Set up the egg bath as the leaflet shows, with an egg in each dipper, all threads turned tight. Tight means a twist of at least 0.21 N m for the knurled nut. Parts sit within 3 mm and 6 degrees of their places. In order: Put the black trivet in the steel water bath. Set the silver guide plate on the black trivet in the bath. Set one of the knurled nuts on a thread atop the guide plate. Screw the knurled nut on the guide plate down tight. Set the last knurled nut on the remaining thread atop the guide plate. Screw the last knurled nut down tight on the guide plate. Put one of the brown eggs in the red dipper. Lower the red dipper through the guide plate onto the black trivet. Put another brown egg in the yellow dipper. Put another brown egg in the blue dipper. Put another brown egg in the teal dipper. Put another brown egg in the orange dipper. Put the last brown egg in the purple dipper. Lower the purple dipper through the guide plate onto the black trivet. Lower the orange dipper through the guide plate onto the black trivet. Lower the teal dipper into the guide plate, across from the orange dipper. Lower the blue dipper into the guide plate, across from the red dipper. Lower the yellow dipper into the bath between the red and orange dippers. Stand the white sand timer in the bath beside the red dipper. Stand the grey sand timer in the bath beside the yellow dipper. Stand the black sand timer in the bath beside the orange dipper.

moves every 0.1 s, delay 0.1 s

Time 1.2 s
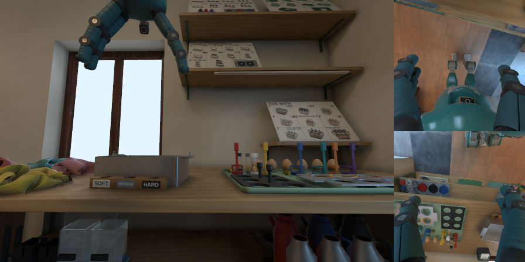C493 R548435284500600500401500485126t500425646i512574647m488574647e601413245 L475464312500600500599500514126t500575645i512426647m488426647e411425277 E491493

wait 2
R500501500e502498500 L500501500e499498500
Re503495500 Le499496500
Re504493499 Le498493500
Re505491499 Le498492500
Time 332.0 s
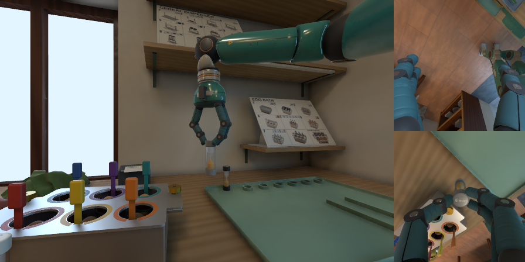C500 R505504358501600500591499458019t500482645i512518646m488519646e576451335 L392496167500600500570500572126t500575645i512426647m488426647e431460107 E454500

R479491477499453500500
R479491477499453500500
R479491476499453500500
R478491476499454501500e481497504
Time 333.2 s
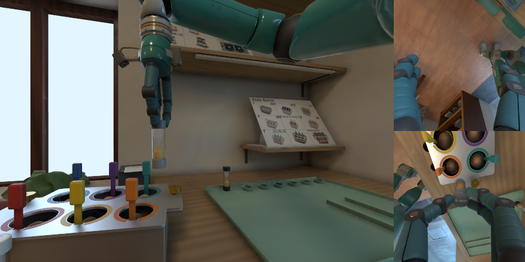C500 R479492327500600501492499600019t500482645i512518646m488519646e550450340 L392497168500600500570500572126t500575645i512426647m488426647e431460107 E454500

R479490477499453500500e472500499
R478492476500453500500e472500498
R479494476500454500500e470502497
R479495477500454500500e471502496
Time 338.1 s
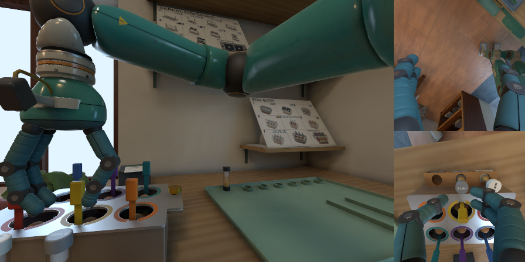C500 R457517303499600499401499485037t500473645i512526646m488526646e523468340 L392497167500600500570500572126t500575645i512426647m488426647e431460107 E454500

R518482527500544500500
R518491527500546500500
R518498527500546499500
R518502527500546499500
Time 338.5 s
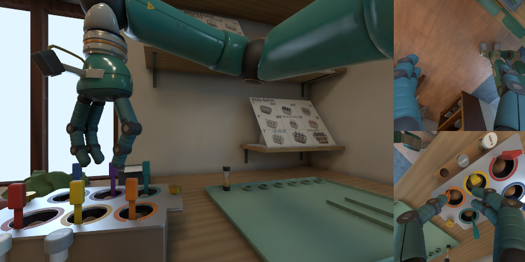C500 R464508314498600499411498546039t500471645i512527647m488527646e534461342 L392496167500600500570500572126t500575645i512426647m488426647e431460107 E454500

R518504527501546500500e525495501
R518505527501546500500e525494500
R519504527500546500500
R519505528500546500500
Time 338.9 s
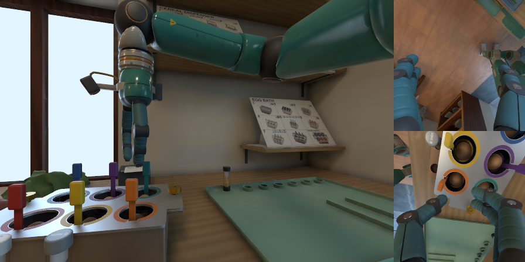C500 R472509326499600501460499592039t500471645i512527647m488527646e545459343 L392497167500600500569500572126t500575645i512426647m488426647e431460107 E454500

R518505528500546500500
R518505527500546500500
R519504527501546499500
R519504527501546499500
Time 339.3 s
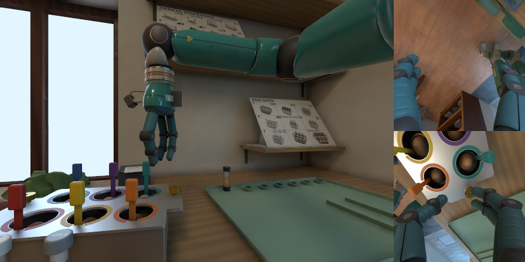C500 R480512338499600500528500596039t500471645i512527647m488527646e555460342 L392497167500600500570500572126t500575645i512426647m488426647e431460107 E454500

R518504527500546500500e517497497
R518505528500546500500e516497497
R518504527501546500500e513498497
R518503527501546500500e512498497
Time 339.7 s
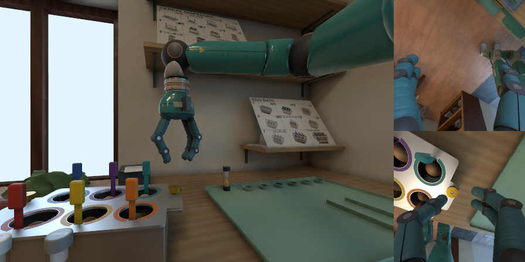C500 R488513350500600500582500557039t500471645i512527647m488527646e562458341 L392497167500600500570500572126t500575645i512426647m488426647e431460107 E454500

R519503527501546500500
R519506527500546500500
R518505527501546500500
R518504527501546500500
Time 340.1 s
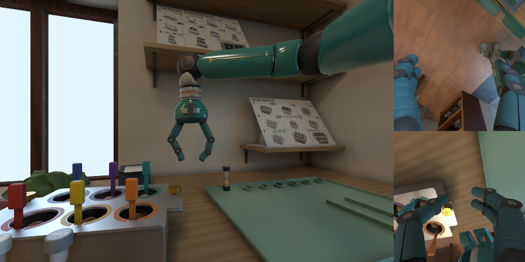C500 R496515361501600500600499492039t500471645i512527647m488527646e567458340 L392497167500600500569500572126t500575645i512426647m488426647e431460107 E454500

R519504528501546500500
R519505527501545500500
R518505527501546500500
R518504527501546500500e502499500
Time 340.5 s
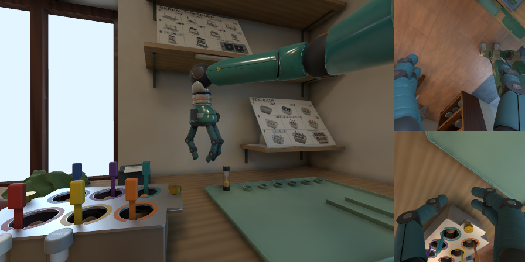C500 R503517373501600500572499431039t500471645i512527647m488527646e570459339 L392496167500600500570500572126t500575645i512426647m488426647e431460107 E454500

R518504527500546500500e500498500
R518504527501546500500
R519504527501546500500
R519505527501546500500
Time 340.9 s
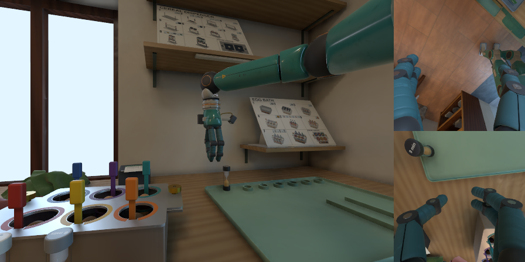C500 R511518385500600499511499401039t500471645i512527647m488527646e570459339 L392496167500600500570500572126t500575645i512426647m488426647e431460107 E454500

R518504527501546500500
R518504527501546500500
R518505527501546500500
R518505527501544499500
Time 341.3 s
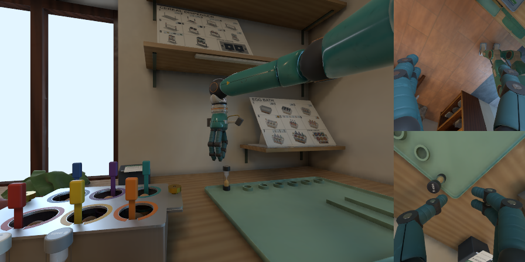C500 R519520397500600499445499416039t500471645i512527647m488527646e568461340 L392496167500600500570500572126t500575645i512426647m488426647e431460107 E454500

R516503524501539499500
R512502518501531500500
R507502510501518500500
hold
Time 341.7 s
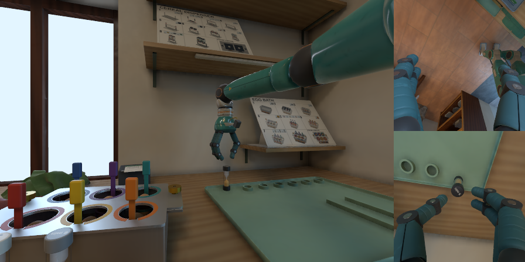C500 R526522407500600499409500459039t500471645i512527647m488527646e563463342 L392496168500600500570500572126t500575645i512426647m488426647e431460107 E454500

hold
hold
R500502500500511500500
R500505499500523500500
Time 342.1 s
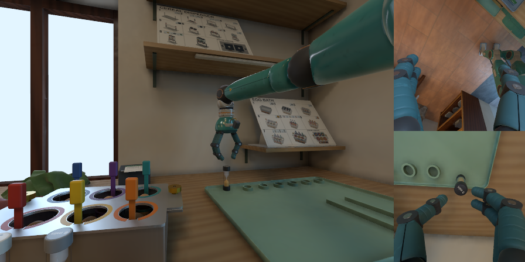C500 R526522408500600500407500464039t500471645i512527647m488527646e562464342 L392496167500600500570500572126t500575645i512426647m488426647e431460107 E454500

R499508499501533500500
R500510499501539500500e502499499
R500512498500541500500e501500499
R499513498500537500500t500504500i500496500m500497500e501502499
